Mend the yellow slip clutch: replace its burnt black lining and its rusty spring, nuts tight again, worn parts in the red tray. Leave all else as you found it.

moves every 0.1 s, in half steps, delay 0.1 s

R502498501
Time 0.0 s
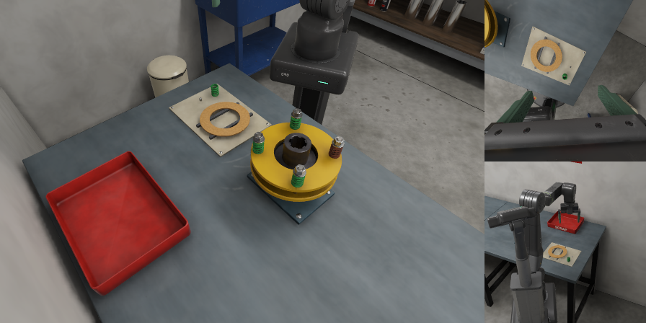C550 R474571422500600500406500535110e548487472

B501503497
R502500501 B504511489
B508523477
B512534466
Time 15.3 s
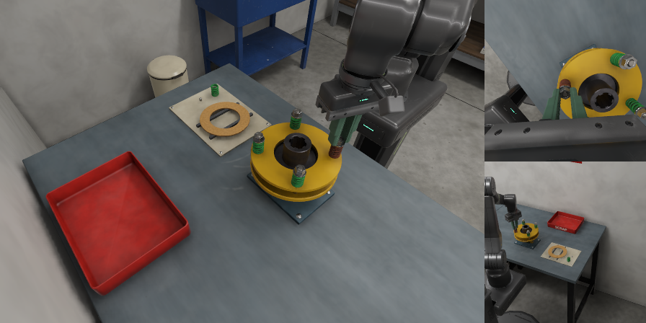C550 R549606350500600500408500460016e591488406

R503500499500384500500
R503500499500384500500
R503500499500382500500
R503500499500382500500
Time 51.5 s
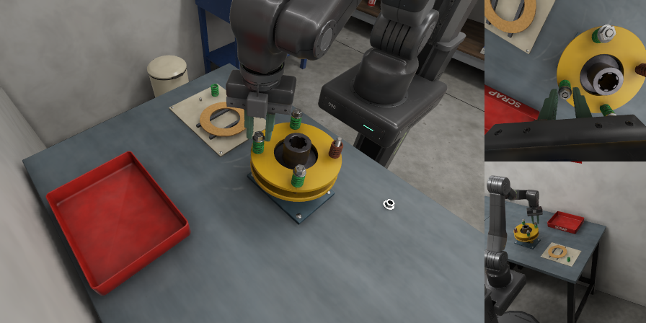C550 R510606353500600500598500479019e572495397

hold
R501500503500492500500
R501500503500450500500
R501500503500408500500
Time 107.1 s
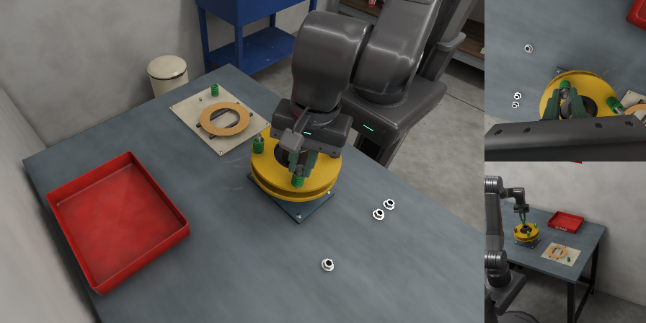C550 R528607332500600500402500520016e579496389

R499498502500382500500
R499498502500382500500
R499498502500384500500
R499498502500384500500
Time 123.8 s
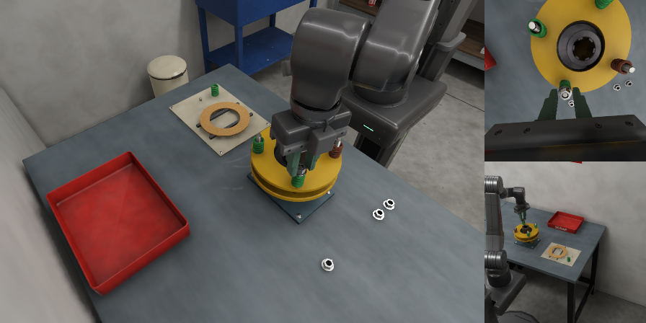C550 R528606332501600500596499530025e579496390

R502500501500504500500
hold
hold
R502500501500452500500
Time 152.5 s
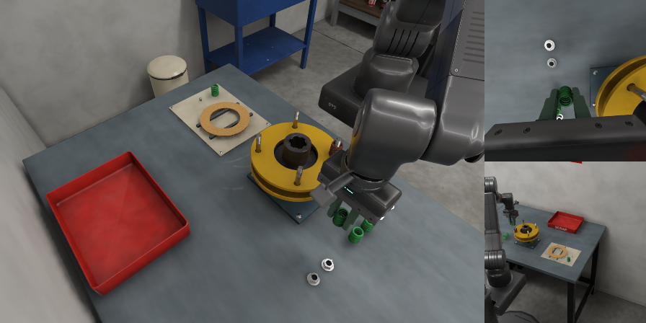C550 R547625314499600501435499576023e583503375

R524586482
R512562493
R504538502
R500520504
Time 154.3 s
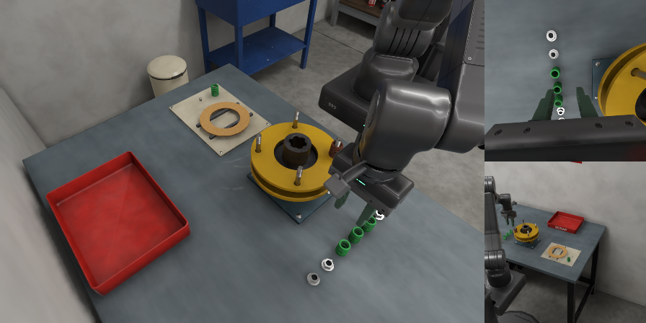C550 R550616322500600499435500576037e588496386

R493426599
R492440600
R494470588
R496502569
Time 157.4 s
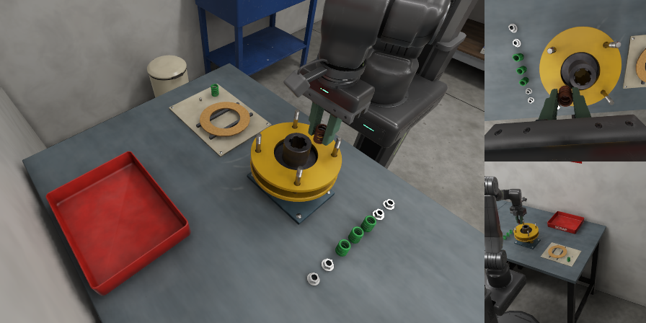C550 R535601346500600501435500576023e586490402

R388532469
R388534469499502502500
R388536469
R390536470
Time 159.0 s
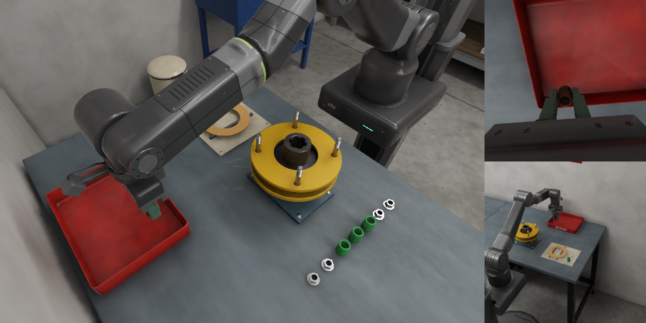C550 R457629325500600501436499577023e532539370

hold
hold
R503496499
hold
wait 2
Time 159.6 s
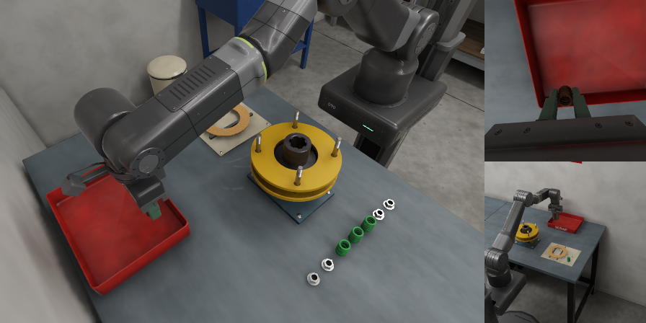C550 R457629325500600501436499577023e533539370

R504514500
R508532502
R508546502
R504552502
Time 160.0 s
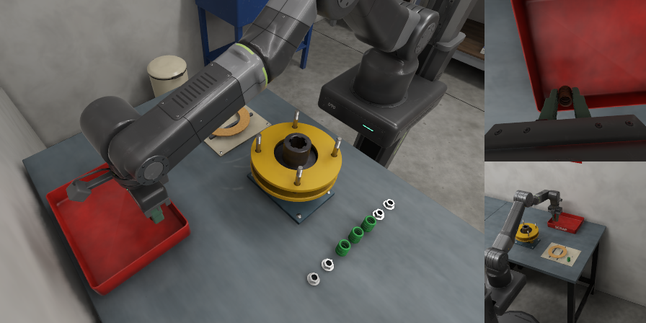C550 R458634325500600501436499577023e532540369

R502542501
R502526501
R502514501
R502508501498500499512
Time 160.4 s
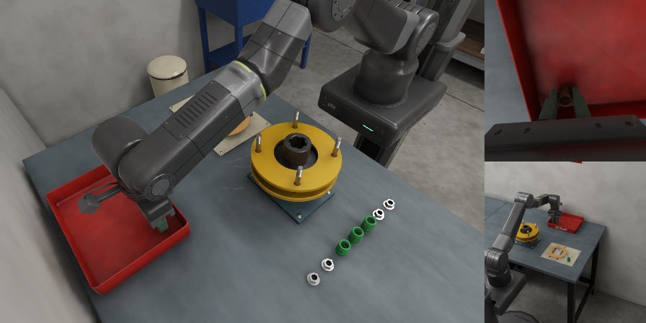C550 R458642325500600501436499577023e531544368

hold
hold
hold
hold
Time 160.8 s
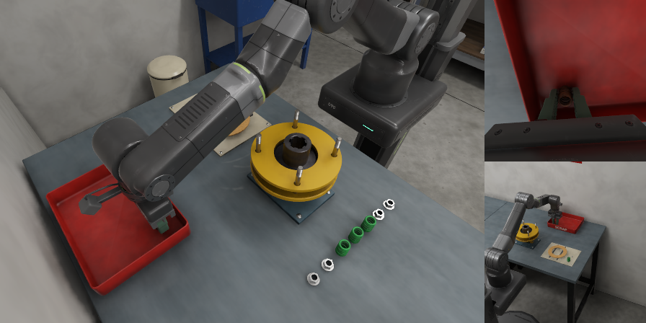C550 R458643325500600500436500577034e531544368

hold
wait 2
R502472501
R504446502
R509430504
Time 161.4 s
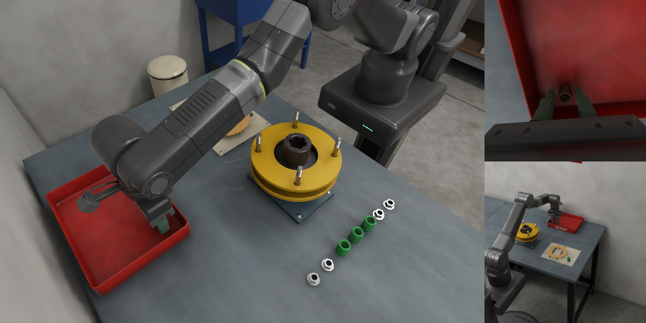C550 R458639325500600500436500577035e531543368

R522430510500500500526
R551424519
R582422532
R601424539
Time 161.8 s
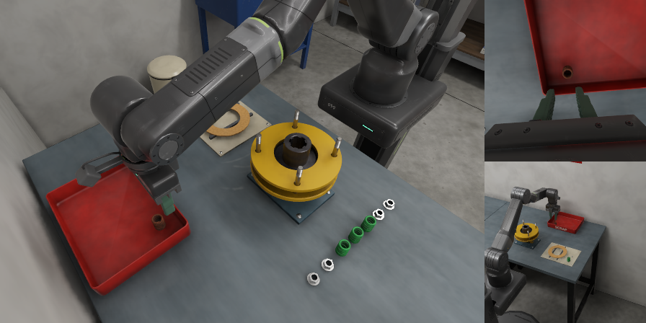C550 R466624327500600500436500577045e537531372

R608430542
R611438541
R614444545
R616450546
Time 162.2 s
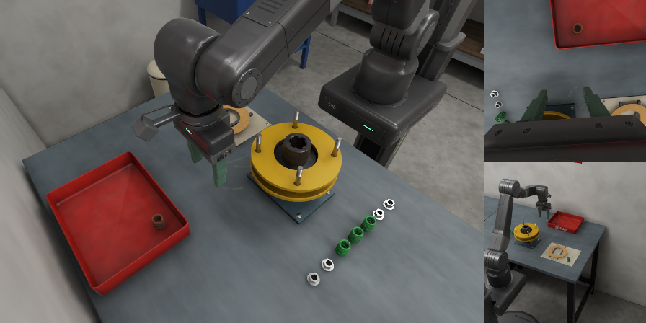C550 R492608337499600499436500577061e559505385

R617454546
R622464546
R620478546
R605506541503498499500
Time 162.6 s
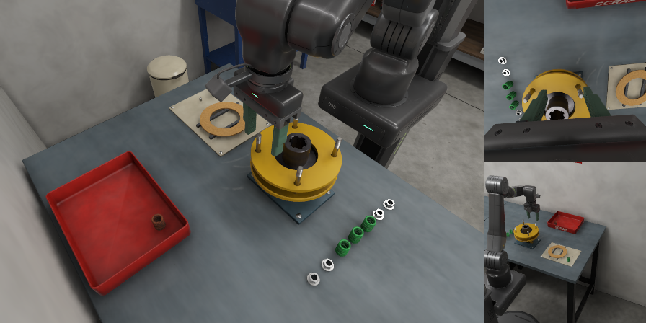C550 R515601346499600499436500577061e573495396

R582534532
R547562518
R516572508
R504562502
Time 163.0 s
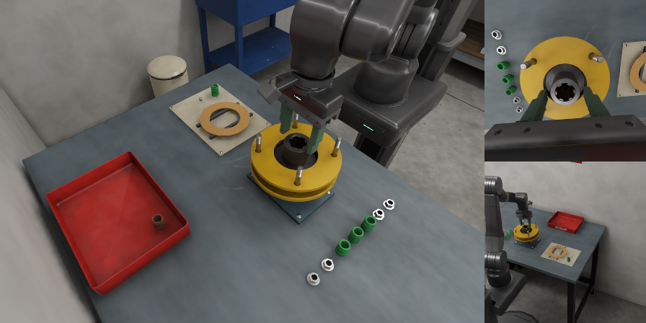C550 R530610351499600501435499576061e582491401

R502540501
R501520503
R499508502498500499524
hold
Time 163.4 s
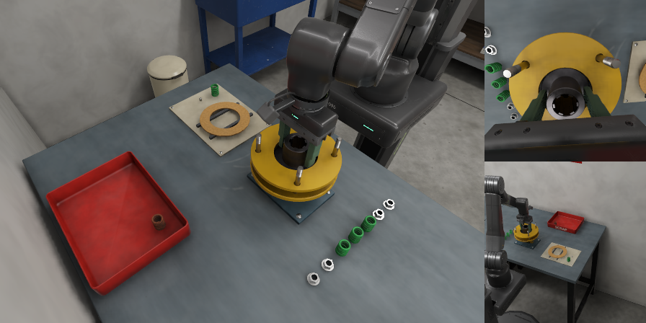C550 R530618351500600501435499576061e578494395

R502498501
hold
hold
hold
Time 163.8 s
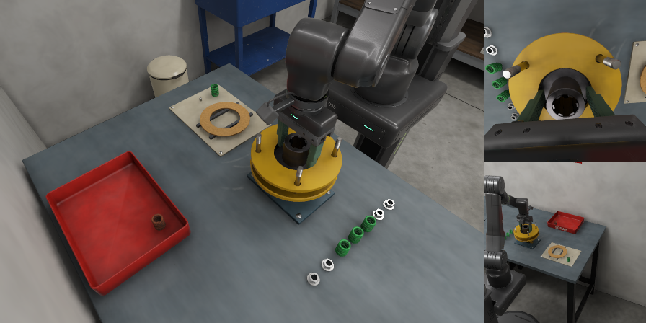C550 R530618351500600500435500576069e578494395

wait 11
R501486503
R501472503
R500446500
R500426500499500502500
R502426501
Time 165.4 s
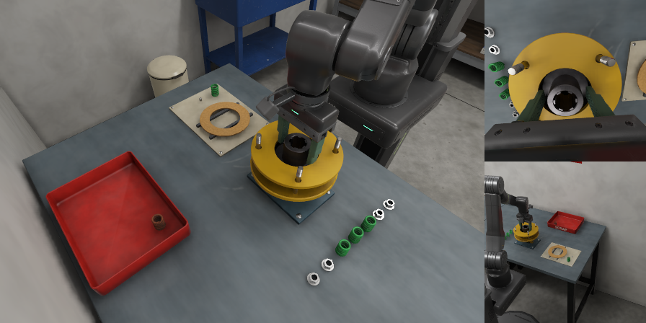C550 R530613351500600500435500576069e580493398

R500436500
R493450488
R484462473
R473468450
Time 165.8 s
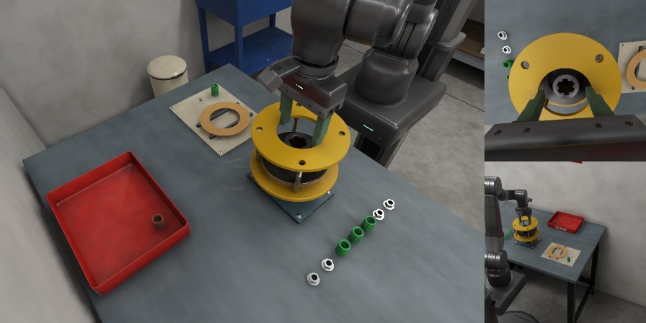C550 R529600349500600500435500576069e583490403

R463468429
R456474415
R456484411
R454496410
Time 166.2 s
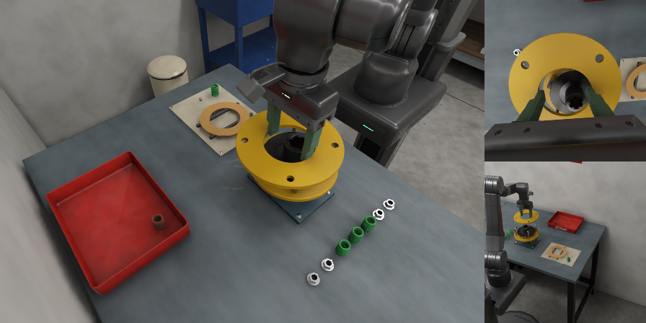C550 R520596333500600501435500576069e576496391

R453506412
R456522415
R460536421
R463552429
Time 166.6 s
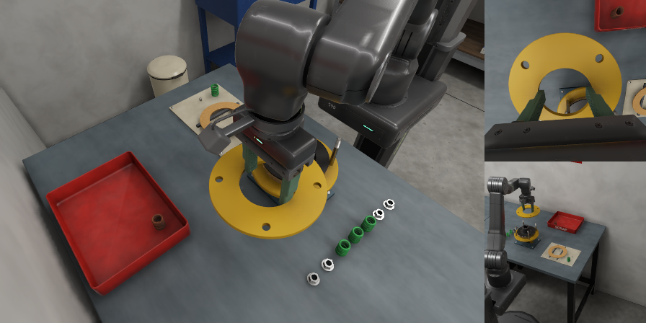C550 R511599316500600501435500576069e569505379

R468564441
R476576453
R481584465
R486590473
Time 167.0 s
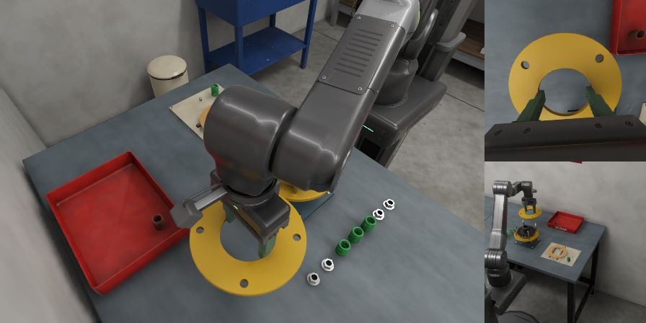C550 R503618301500600500435500576069e560522362

R491590482
R496582494
R500570500
R501546503
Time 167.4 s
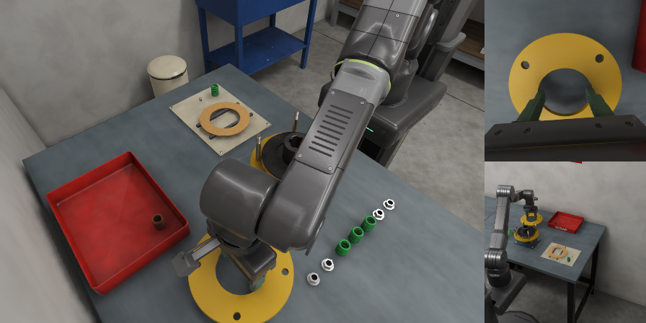C550 R501638297500600500435500576069e556533355

R501524503
R500508504
R500502504
R501498503
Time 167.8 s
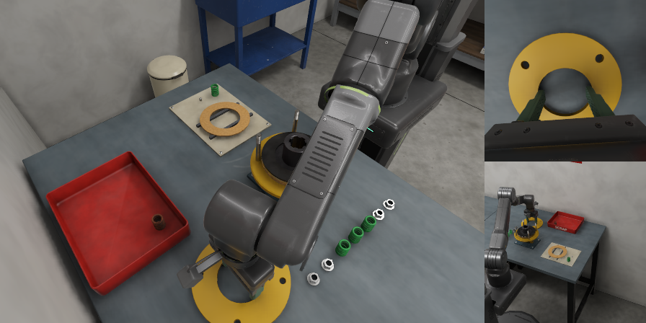C550 R501645297500600500435500576069e555535354

R501500503500500500490
hold
R501498503
hold
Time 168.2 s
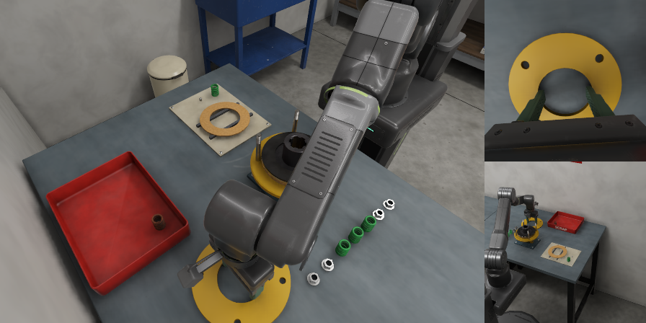C550 R501645297500600500435500576060e555535354

hold
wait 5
R500498504
hold
hold
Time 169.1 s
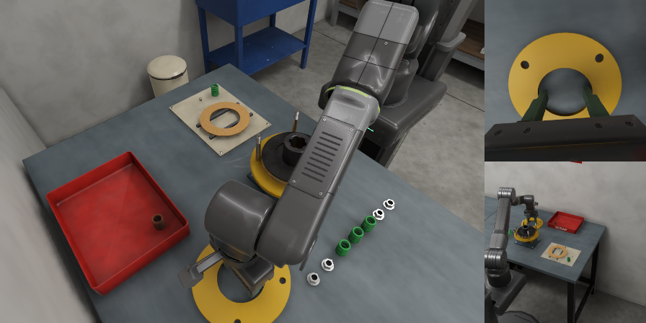C550 R501645298500600500435500576059e555535354

hold
R501476503
R502452505
R507424514
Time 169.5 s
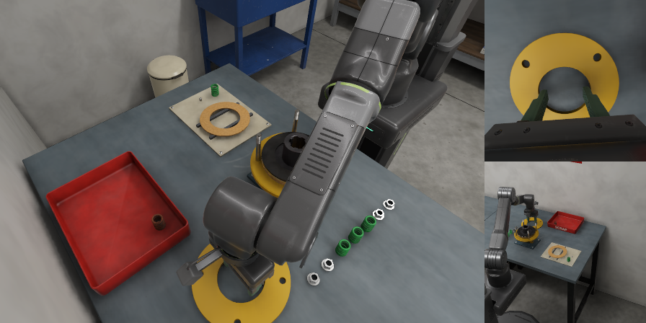C550 R501642298500600500435500576059e555534354

R513406528
R524398547500502500500
R533404562
R538414575
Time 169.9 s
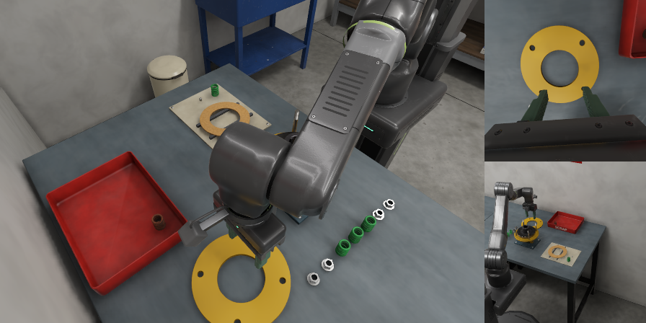C550 R505623305499600500436500577059e560521363

R540424583
R544434589
R549442594
R551452597501502498500
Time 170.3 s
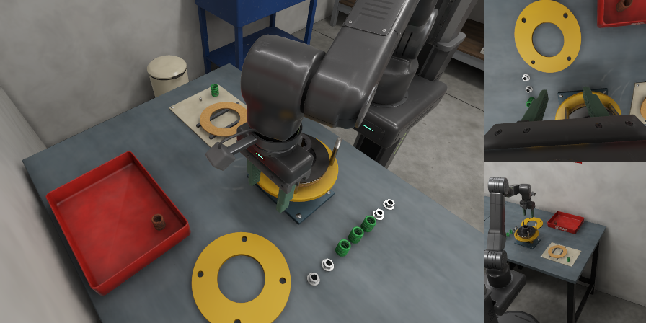C550 R514607323499600500436500577059e569505379

R552462600
R550476601
R548490596
R535508567
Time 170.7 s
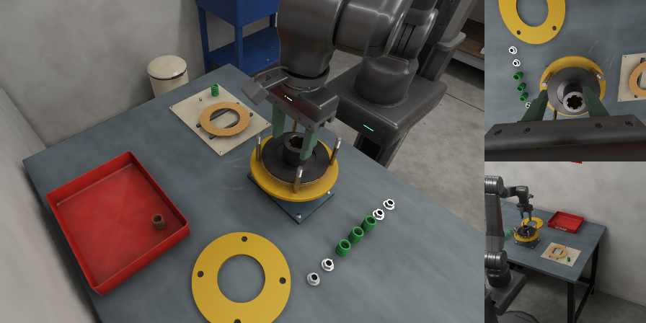C550 R525600344500600499437500577059e580493397

R521518539
R509516518
hold
hold
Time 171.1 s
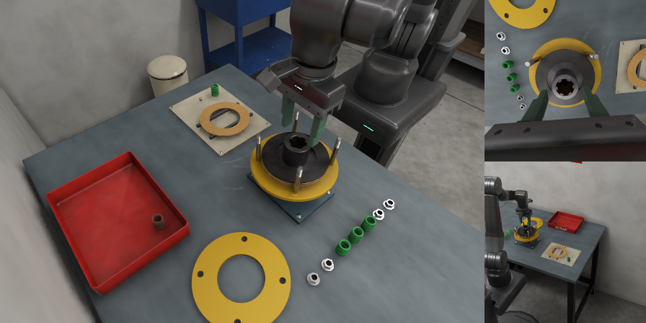C550 R529603351500600500437500577059e583490403

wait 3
R500500500
hold
hold
R502498501
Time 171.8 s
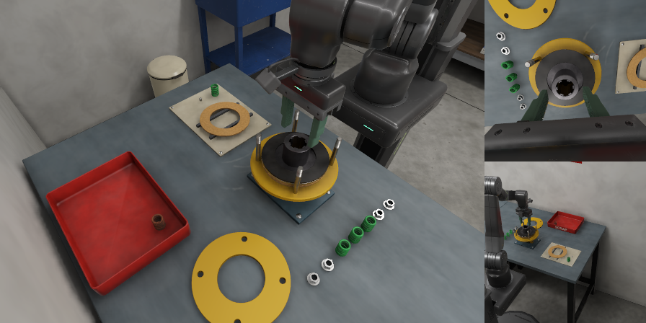C550 R529603351500600500437500577059e583490403

hold
R502502501
R502520501
R501540503
R501554503
R501560503
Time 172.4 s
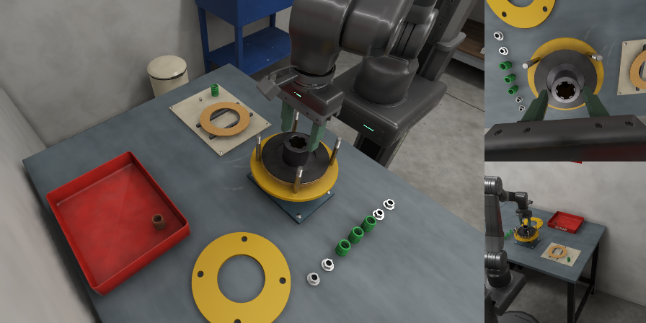C550 R529607351500600500437500577059e582491401

R502550501
R502534501
R501516503
R501508503500500500512
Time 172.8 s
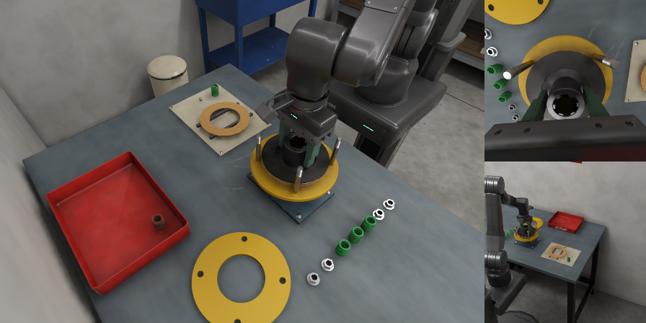C550 R529619351500600500437500577059e578494395

hold
R502500501500496500500
hold
hold
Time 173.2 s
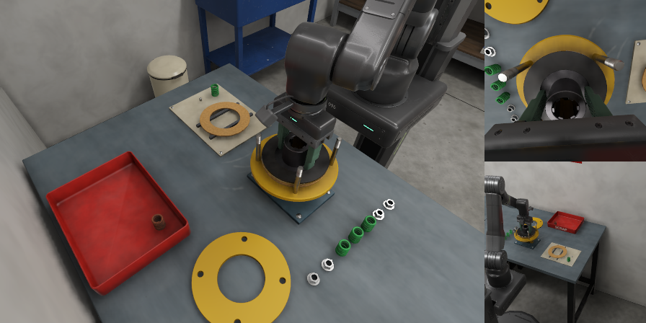C550 R530619351500600500436500577065e577495394

hold
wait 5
R501474503
R501448503
R501424503
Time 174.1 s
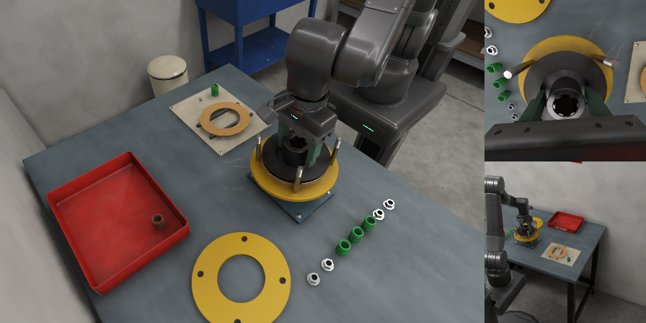C550 R530614351500600500435500576065e580493397

R497414501
R477426498
R451448492
R416476485
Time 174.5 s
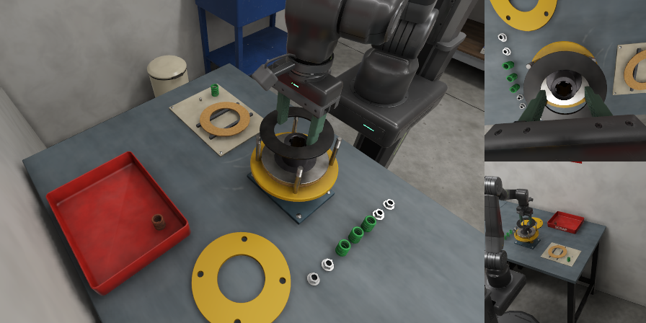C550 R526600351500600500435500576065e583490403

R390494479
R378508478
R377516480
R377522480
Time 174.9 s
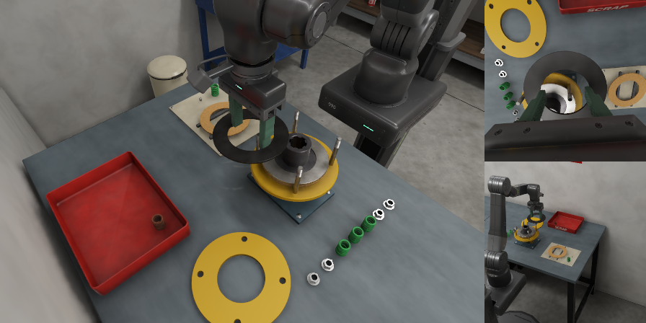C550 R499600345501600500435500576065e566499393

R380526479
R381532479
R381534479
R382538478
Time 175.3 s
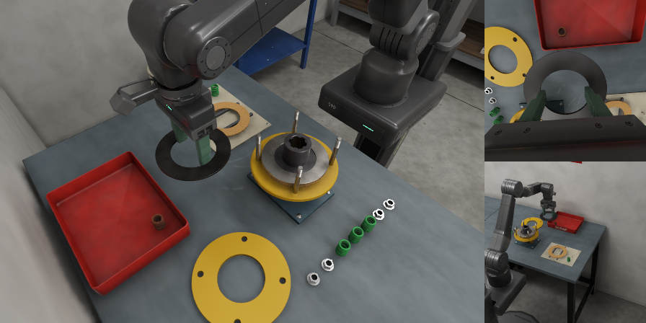C550 R476606342501600500435500576065e552509386

R384542479
R386548479
R389552478
R400558482
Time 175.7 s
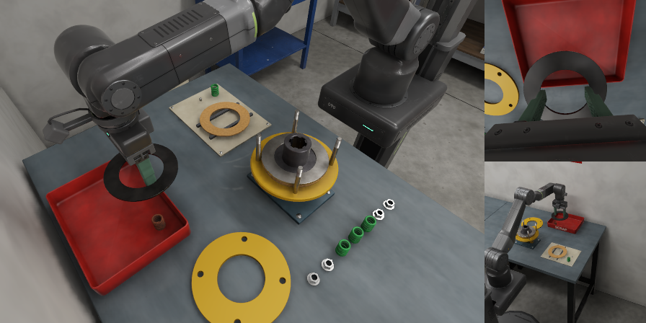C550 R447617337501600500435500576065e528537377

R413562483
R440558487
R468550494
R488526497
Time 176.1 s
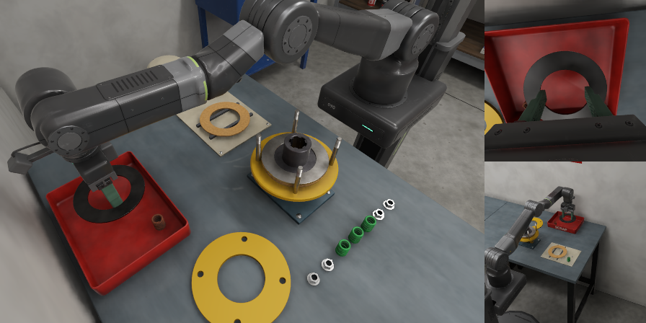C550 R434629334501600500435500576065e518560373

R498508499
hold
hold
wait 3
R506496501
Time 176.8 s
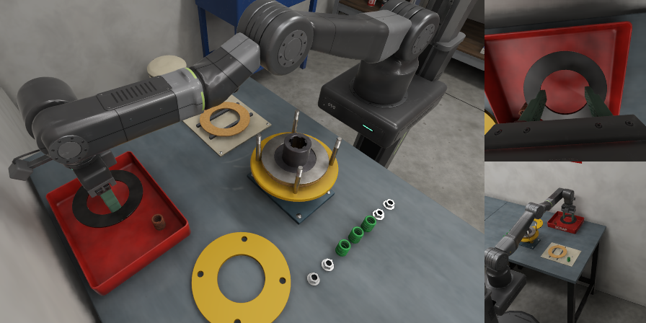C550 R433631334500600500435500576065e517565373

hold
hold
hold
hold
hold
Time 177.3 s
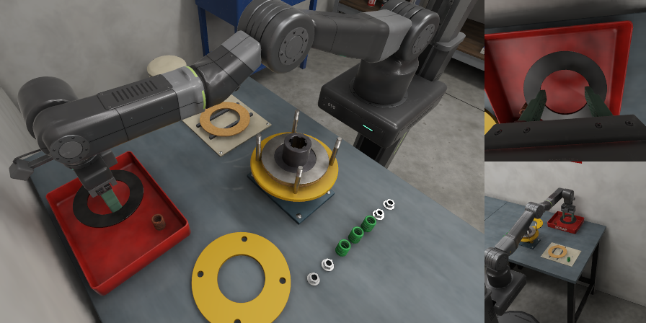C550 R433631334500600500435500576065e517564373

hold
R502514501
R501532503
R503548504
R504552502
R502540501
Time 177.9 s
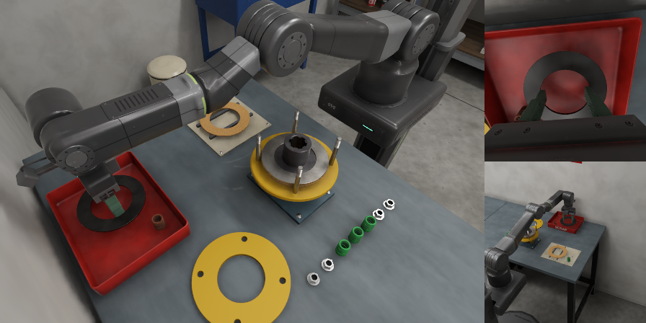C550 R433639334501600500435500576065e516567372

R502526501
R502512501499500502500
R504506502499500502490
R502500501500498500500
